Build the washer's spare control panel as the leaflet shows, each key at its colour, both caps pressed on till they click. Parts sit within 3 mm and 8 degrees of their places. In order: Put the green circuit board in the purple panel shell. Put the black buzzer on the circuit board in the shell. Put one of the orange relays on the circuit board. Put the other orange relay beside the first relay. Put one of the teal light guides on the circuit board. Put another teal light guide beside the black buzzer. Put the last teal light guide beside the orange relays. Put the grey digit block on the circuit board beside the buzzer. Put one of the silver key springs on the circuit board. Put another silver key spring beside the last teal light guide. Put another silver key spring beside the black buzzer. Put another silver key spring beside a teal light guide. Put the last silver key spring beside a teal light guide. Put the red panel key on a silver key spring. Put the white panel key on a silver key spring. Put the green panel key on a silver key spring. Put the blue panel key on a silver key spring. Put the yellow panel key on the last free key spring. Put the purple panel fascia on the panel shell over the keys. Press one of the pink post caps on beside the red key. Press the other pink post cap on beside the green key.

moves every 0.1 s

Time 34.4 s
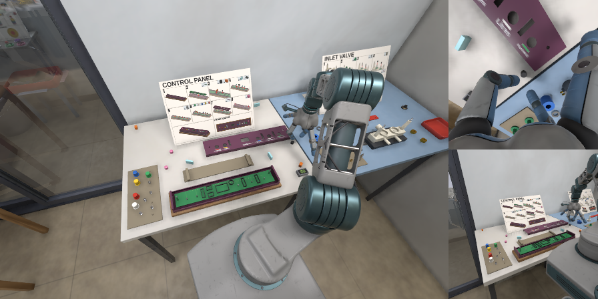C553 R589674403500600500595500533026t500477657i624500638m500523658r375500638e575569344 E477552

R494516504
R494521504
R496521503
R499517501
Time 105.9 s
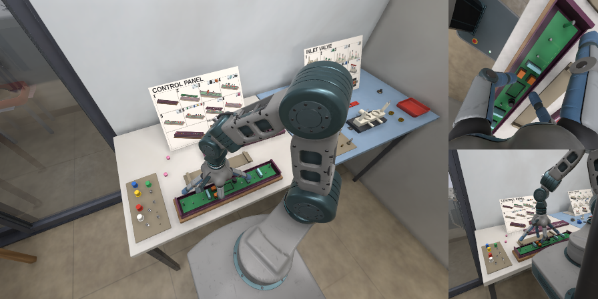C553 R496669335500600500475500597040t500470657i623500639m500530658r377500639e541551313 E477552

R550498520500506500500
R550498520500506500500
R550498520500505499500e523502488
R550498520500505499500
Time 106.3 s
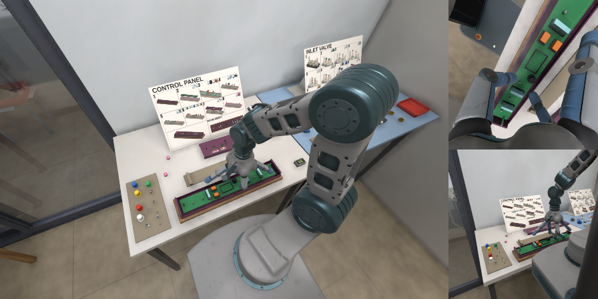C553 R517668344499600499483500599040t500470657i624500638m500530658r376500638e552550308 E477552

R551499519500505499500
R550499522501505500500
R550498522501506500500
R550498520500506499500
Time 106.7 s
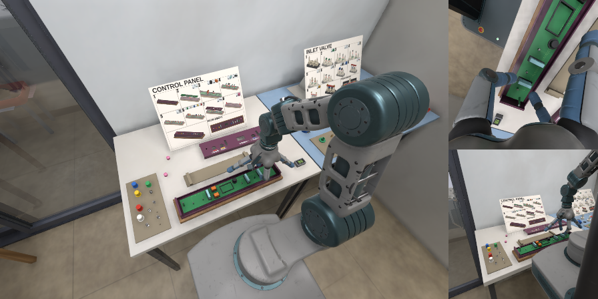C553 R541667354499600500491500600040t500470657i624500638m500530658r376500638e560550307 E477552

R550498520500505499500
R549498521500505499500
R550498520501506499500
R550499520501506499500
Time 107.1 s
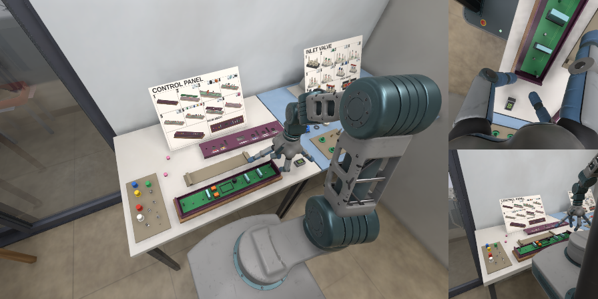C553 R559667362499600499498501600040t500470657i624500638m500530658r376500638e566552311 E477552

R550499520500505499500
R550498520500505500500
R546501519500505500500
R539508516501505499500
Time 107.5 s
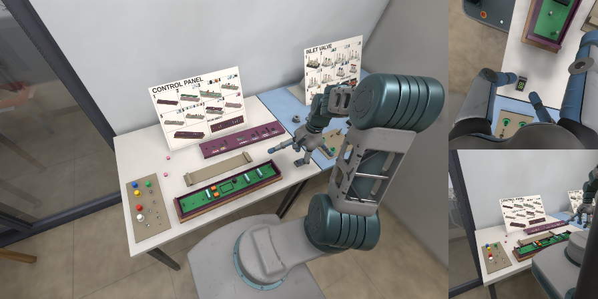C553 R581666370499600499505501600040t500470657i624500638m500530658r376500638e574555317 E477552

R527514511
R514516506e508511510
R505514502500501499500e504509506
R501509500
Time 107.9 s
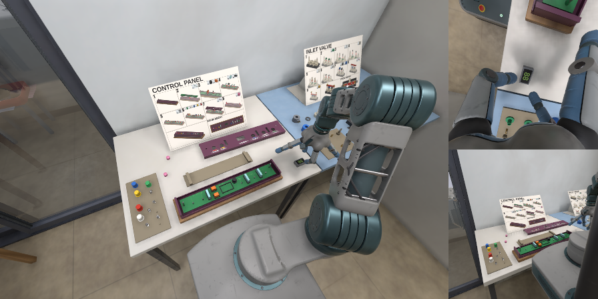C553 R591672374500600499509501600040t500470657i624500638m500530658r376500638e578560322 E477552

hold
R499501500
hold
hold
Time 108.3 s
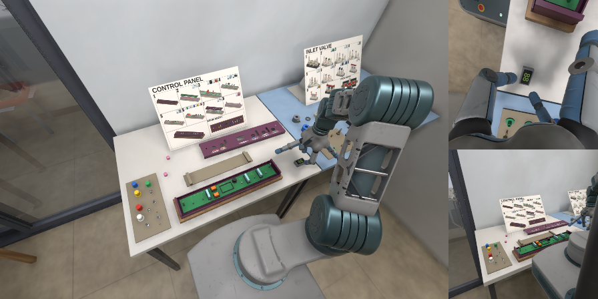C553 R591673374500600500509500600040t500470657i624500638m500530658r376500638e578560322 E477552

R500500500
hold
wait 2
R497508501t500499500m500502500
R494516502
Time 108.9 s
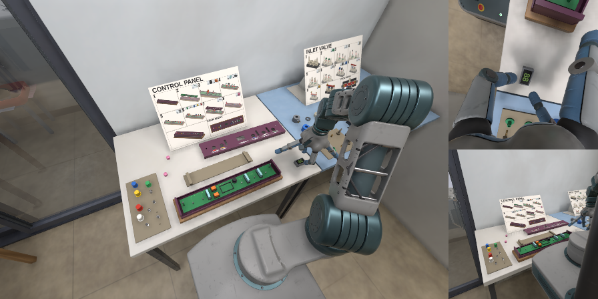C553 R590675374500600500509500600041t500470657i624500638m500530658r376500638e578561323 E477552

R494520502
R497520501
R499517500
R500513500
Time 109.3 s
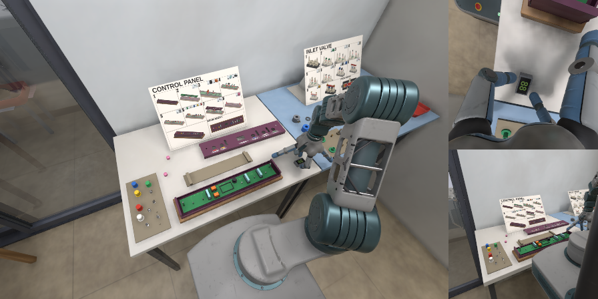C553 R589682375500600499509501600043t500469657i624500638m500531658r376500638e578564328 E477552

R500507500
hold
hold
Rt500505500m500494500
hold
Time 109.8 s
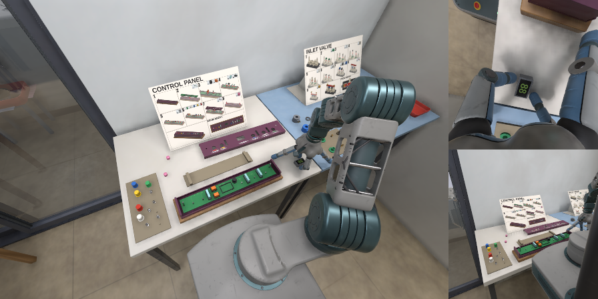C553 R589685375500600500509500600041t500470657i624500638m500531658r376500638e578565329 E477552

Rt500505500m500494500
Rt500505500m500494500
Rt500505500m500494500
Rt500505500m500494500
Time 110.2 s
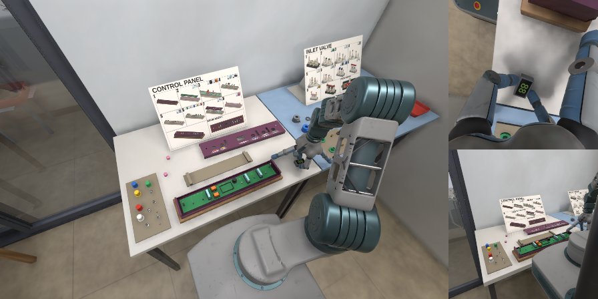C553 R589685375500600500509500600029t500476658i624500638m500524658r376500638e578565329 E477552

Rt500502499m500495498
Rt500504497i496500503m500491495r503500503
Ri493500506r507500506
Rt500507498m500490496r507500506
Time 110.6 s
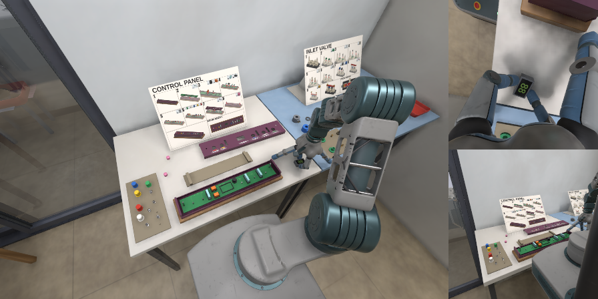C553 R589685375500600500509500600027t500476657i621500641m500522657r379500641e578565329 E477552

Rt500507498i493500505m500491497r507500506
Ri493500505r507500505
Ri493500505r506500504
R500498500i493500505m500490496r504500503
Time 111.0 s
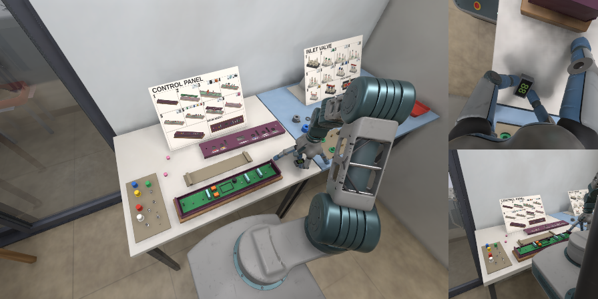C553 R589685375500600500509500600026t500477657i613500647m500523658r387500648e578565329 E477552

R499488500i493500505r506500504
R496475499i493500504
R488464495r503500502
R477460491500499500500
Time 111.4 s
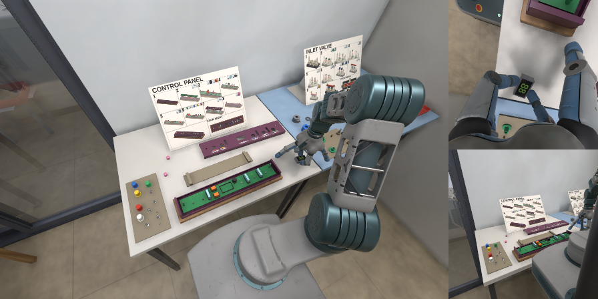C553 R587675374500600500509500600026t500477657i605500652m500523658r392500651e576560323 E477552

R464467486500498500500i497500501r501500501
R454480483500497501500
R448491480499497501500r499500499
R447497480499497500500r496500497
